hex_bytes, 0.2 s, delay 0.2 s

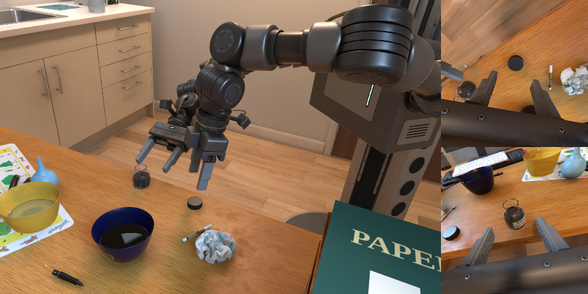R -144 464 719, -39 38 -84, -91 0 42, 71. L -24 419 607, -17 98 -4, 33 2 -94, 56. Camera 501, 3 49 87, 100 -6 0

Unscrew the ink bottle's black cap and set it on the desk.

82E8006E87FA7427FE5B289481A6F282C6F387D7D6
